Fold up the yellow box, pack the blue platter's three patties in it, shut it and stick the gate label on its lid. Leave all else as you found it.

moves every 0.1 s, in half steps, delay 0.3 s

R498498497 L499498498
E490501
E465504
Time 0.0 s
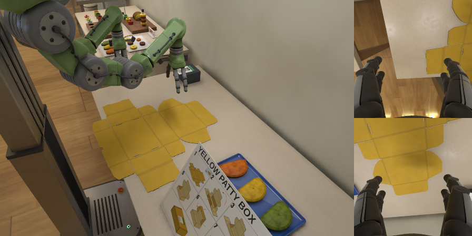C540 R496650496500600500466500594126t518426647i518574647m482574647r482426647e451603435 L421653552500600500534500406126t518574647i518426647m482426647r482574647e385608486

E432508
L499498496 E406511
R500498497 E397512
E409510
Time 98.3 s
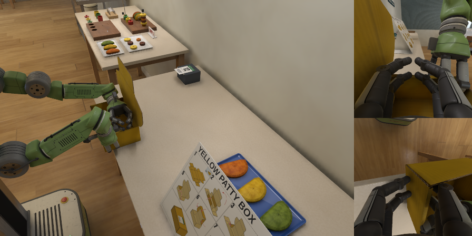C540 R423692436495590543456460580010t518488644i518514646m482515646r482489644e358655382 L439674446546511412411501454005t518511647i518490646m482491646r482512647e342642479

Rt500496501i500503500r500496502
Rt500495502i500503501m500503501r500495502
Ri500503501r500496502 Lm500496501
Rr500497501 Lr500497499
Rt500499501m500501500
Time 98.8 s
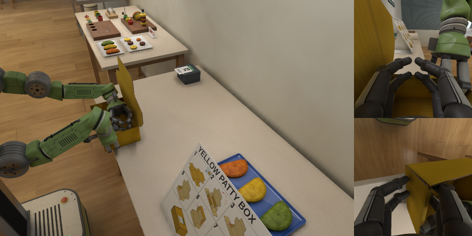C540 R423692437494590543456459580016t518485644i518517646m482518646r482485645e358655382 L439674446546511412411501454005t518511647i518490646m482491646r482511647e342642479

R506504501 Lr500497499
R509506500t500499500r500499500 Lm500496502r500497499
R509506500
R506504501 Lm500495502r500496499
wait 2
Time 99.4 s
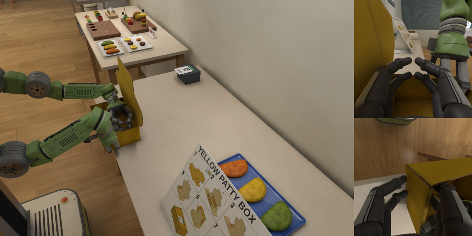C540 R423692437495590543456459580023t518481647i518519647m482520647r482481646e358655382 L439674446546511412411501454005t518511647i518490646m482490646r482511647e342642479

L493502497
R505502503497500501500 L490466502t500503500i500497500m500492502r500499499
R508496506489500499500 L477438529505496503500t500508500i500491500m500487500r500507499
R507488508481500498500 L456426559505492503500t500512500i500488500m500488499r500514500
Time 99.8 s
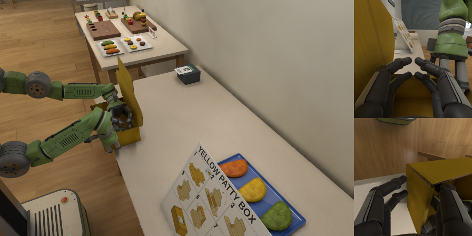C540 R424692437495590543456459580023t518480646i518519647m482520647r482480646e358655382 L439674446546511412411500454005t518511647i518490646m482490647r482510647e342642479

R506486510477500498500 L437436576505490503500m500493499r500513501
R510490511477502498500 L433444581505490503500m500498499
R515496511477502498500 L434456584505488504500
R519500511474502499500t500502500i500497500m500497500r500502500 L436466585505488504500
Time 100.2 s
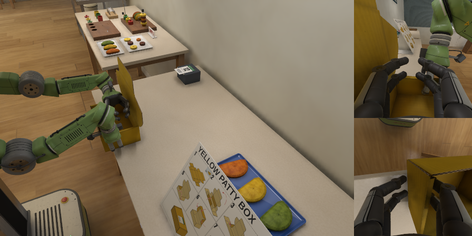C540 R426692438494593536456465583023t518480646i518520647m482520647r482480646e361654384 L435664453548516414413499451019t518518647i518483646m482479647r482514646e333641478

R519500511474500499500t500504500i500495500m500495500r500504500 L434474584505488504500
R515498510479500499500t500504500r500504500 L429480584506488505500
R506498505487500498500t500504500i500495500m500495500r500504500 L425484584506486505500
R498498504t500504500i500495500m500495500r500504500e506496507 L422486585506484505500e465508503
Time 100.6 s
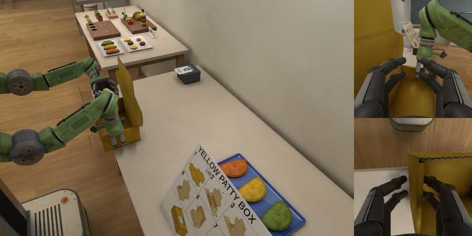C540 R429691440496599516457484589021t518481646i518519647m482519647r482481646e367649390 L419654473556521420418499442030t518523647i518477646m482477647r482522647e321639479

R489500519t500504500i500495500m500495500r500504500e501502512 L421490582507484508500
R483500541500502500500t500504500i500495500m500495500r500504500 L424494581507484508500
R480500552t500499500i500495500m500495500r500499500 L425494584508484506500
R479500554i500499500m500498500r500499500 L425498584507482508500
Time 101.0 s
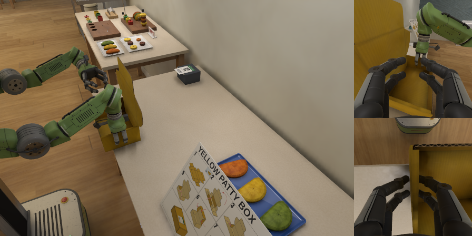C540 R431691441496600508457491590010t518486646i518513647m482513647r482486646e370646395 L404651491564527428426499433030t518523647i518477646m482477647r482523647e312638479

R479500554t500507497i500491496m500492496r500510496 L423498583507480508500
R480500552t500515494i500484492m500484491r500521491 L426498576507482508500
R480498546t500519492i500478488m500477487r500527487 L453498548506490505500
R484498539i500478488 L482500516504496502500
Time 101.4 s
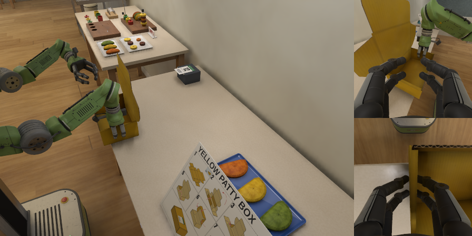C540 R427691452496600508457491590009t518485647i518510647m482509647r482484647e370646399 L389650509572534439435499424030t518523647i518477646m482477647r482523647e307637480

R488500530i500477488
R490498522r500523489 L499500497
R493498510
hold
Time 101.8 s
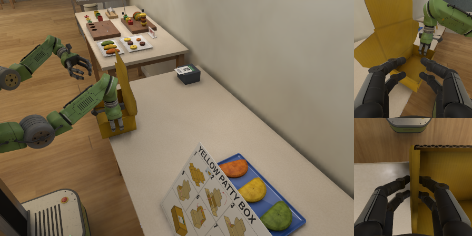C540 R423691462496600508457491590004t518489646i518509646m482508646r482488646e371644404 L381650518575537445441500419030t518523647i518477646m482477647r482523647e304635481

hold
hold
hold
hold
R497496496 L497498496
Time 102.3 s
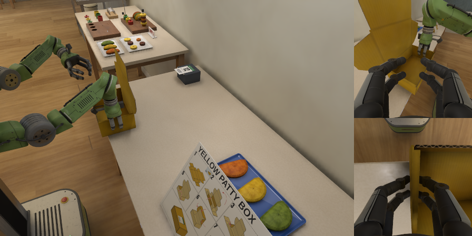C540 R422691465496600508457491590004t518489646i518509646m482508646r482488646e371644406 L381650518575538445441500419030t518523647i518477646m482477647r482523647e304635481

R495496496 L495496496
R495496496
hold
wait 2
B503498501
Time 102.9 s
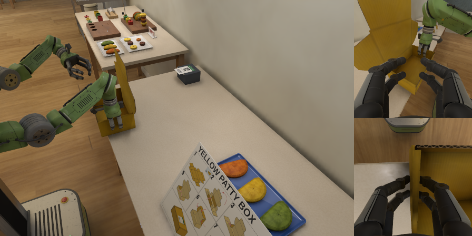C540 R422691464496600508457491590004t518489646i518509646m482508646r482488646e370644406 L380649518575538445441500419030t518523647i518477646m482477647r482523647e304635481

B509494503
B517489505
B525485506
B532480508
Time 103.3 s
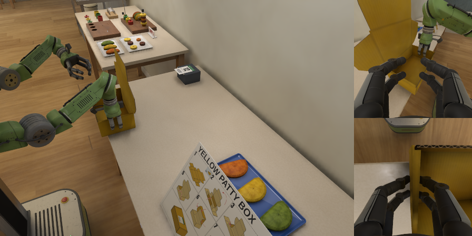C540 R422691464496600508457491590004t518489646i518509646m482508646r482488646e371644406 L380649518575537445441500419030t518523647i518477646m482477647r482523647e304635481

B539476510
L504500497 B545472512
B549469514
B553467515
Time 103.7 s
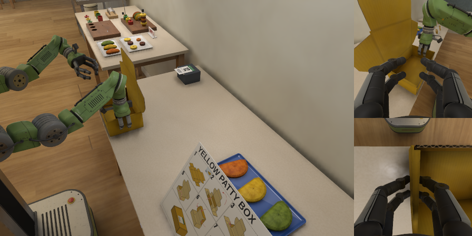C540 R432691465496600508456491589004t518489646i518509646m482508646r482488646e382644406 L389649518576537447442500418030t518523647i518477646m482477647r482523647e314635480

B556466515
B559464515
B559464516
B559464516
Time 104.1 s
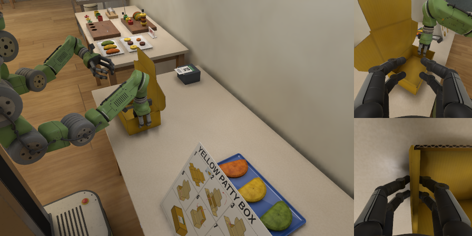C540 R454691468496600508452491587004t518489646i518509646m482508646r482488646e406644406 L410649519578538450446500416030t518523647i518477646m482477647r482523647e336635478

B558464516
B556465515
B553467514
B549470513
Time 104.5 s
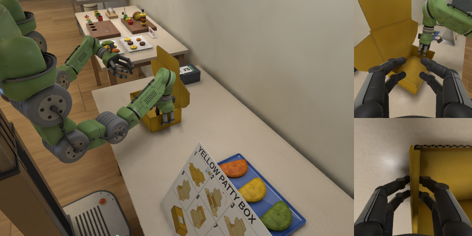C540 R484691473495600507448491585004t518489646i518509646m482508646r482488646e436644409 L437649521580538454450500413030t518523647i518477646m482477647r482523647e362635477

B543474512
B537477510
B531481508
R494496498501502498500i500477487m500479489 B524485507
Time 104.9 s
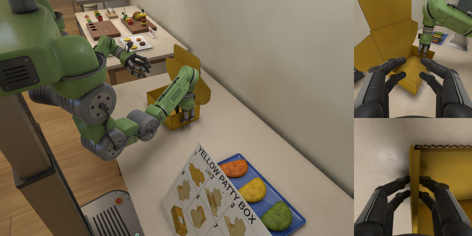C540 R507691478495600507444491582004t518489646i518509646m482508646r482488646e462644412 L459649524582538457454500411030t518523647i518477646m482477647r482523647e386635476

R497496498 B516490505
Rm500478489 B508495502
hold
hold
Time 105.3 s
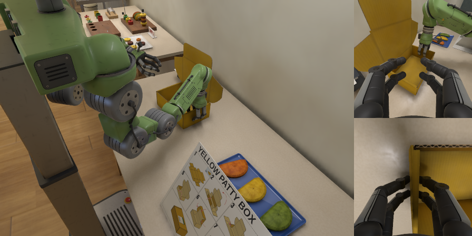C540 R519691481495600507443491581004t518489646i518509646m482508646r482489646e478644414 L469649526583538459456500410030t518523647i518477646m482477647r482523647e400635477

hold
hold
hold
hold
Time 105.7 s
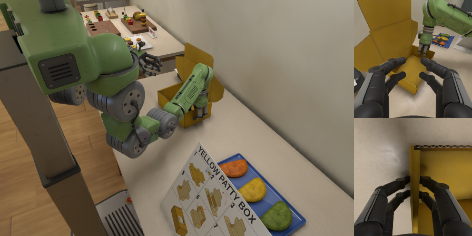C540 R520690481495600507443491581004t518489646i518509646m482508646r482489646e480644414 L470649526583537459456500410030t518523647i518477646m482477647r482523647e402635477

hold
hold
Rt500515493i500478488m500478489r500521489
Rt500507497i500489495m500489496r500511496
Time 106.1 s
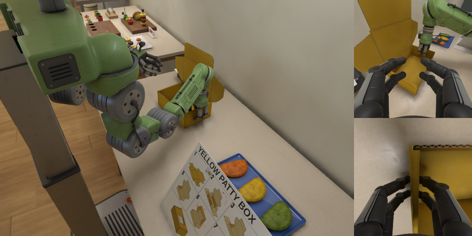C540 R521691481495600507443491581004t518489646i518509646m482509646r482489646e481644414 L471650527583538459456500410030t518523647i518477646m482477647r482523647e402635477

R501496498t500499500i500499500m500500501r500501500
R501490498i500501500m500501500r500499500
R500484497t500498500i500501500m500501500r500499500
R498488496t500498500i500502499m500502499r500498499
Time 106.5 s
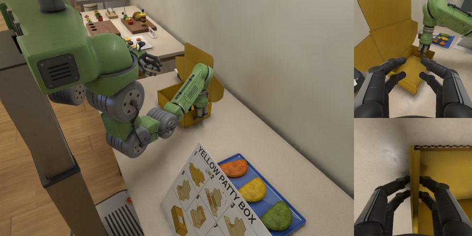C540 R521691481495600507443491581005t518489646i518509646m482509647r482488646e480644414 L471649526583538459456500410030t518523647i518477646m482477647r482523647e402635477

Rt500497499i500503499m500503499r500497499
R500498497t500491500i500512499m500512499r500490499
Rt500489500i500514500m500514500r500488500
Rr500491501
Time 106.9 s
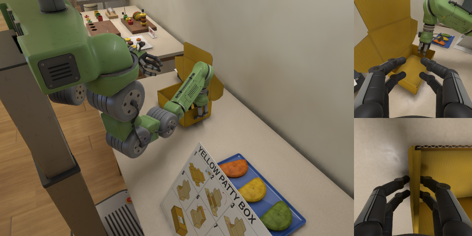C540 R521689481495600508443491581009t518486646i518512647m482511647r482486647e481643414 L471649527583538459456500410030t518523647i518477646m482477647r482523647e402635477

R500498497i500506501
R500490497e502492501 L500490497e502492501
R498480499e502480501 L500478497e502480501
R498466499e502466501 L500466497e502468501
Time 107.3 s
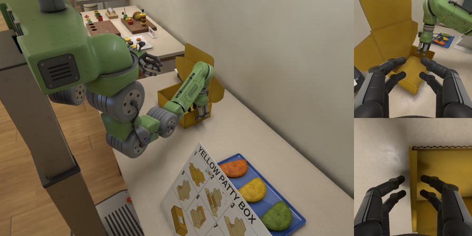C540 R521688481495600508443491581033t518475646i518525646m482524646r482475646e481643415 L471649527583538459456500410030t518523647i518477646m482477647r482523647e402635477

R500456497e502458501 L500456497e500460503
R500446497e502452501 L500446497e500454503
R500444497e503450502 L498444496e500452503
R500446497e502450501 L498446496e502452501
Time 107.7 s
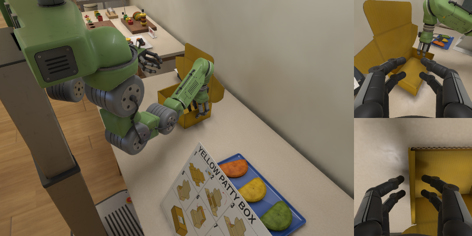C540 R521683481495600508443491581035t518474646i518526647m482526646r482475647e481639415 L471644527583538459456500410030t518523647i518477646m482477647r482523647e402631477

R500454497e502454501 L500454497e502454501
R500456497e502456501 L500456497e502456501
R500456497e502456501 L500456497e502456501
R498454499e502456501 L500454497e500456503
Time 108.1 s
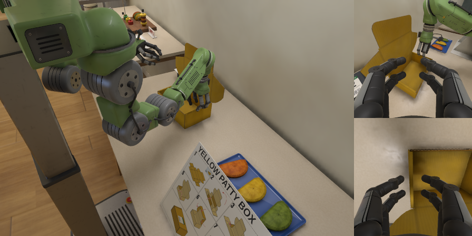C540 R521672481495600508443491581035t518474646i518526647m482526646r482475647e481628415 L471633526583538459456500410030t518523647i518477646m482477647r482523647e402621477

R498456499e502456501 L500456497e500456503
R500456497e502456501 L500456497e502456501
R500454497e502456501 L500454497e502456501
R500456497e502458501 L498456496e502458501
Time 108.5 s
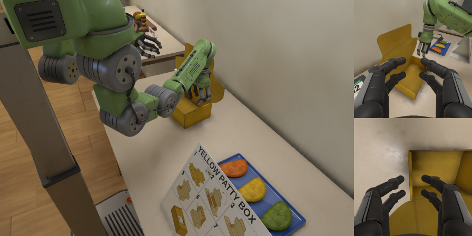C540 R521663481495600508443491581035t518474646i518526647m482526646r482475647e481619415 L471623527583538459456500410030t518523647i518477646m482477647r482523647e402611477

R500458497e502458501 L498458496e500460500
R498464496e500462500 L500464497e502462501
R498474496e500468500 L500474497e502468501
R500488497
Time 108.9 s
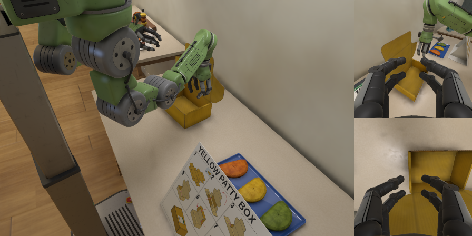C540 R521653481495600508443491581035t518474646i518526647m482526646r482475647e481610415 L471614526583538459456500410030t518523647i518477646m482477647r482523647e402602477

hold
hold
hold
L500496497
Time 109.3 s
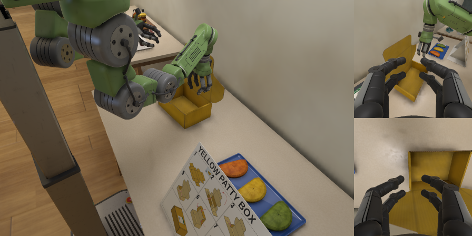C540 R521649481495600507443491581035t518474646i518526647m482526646r482475647e481603415 L471611526583538459456500410030t518523647i518477646m482477647r482523647e402596477

R500498493t500497501i500502500m500503500r500497500
R514496460505498493500t500492501i500508500m500508500r500492500
R530494421509498487500t500486500i500513500m500513500r500486500
R539494397512496484500t500483500i500517500m500517500r500483500
R541494394513496485500t500482500i500519500m500519500r500481500
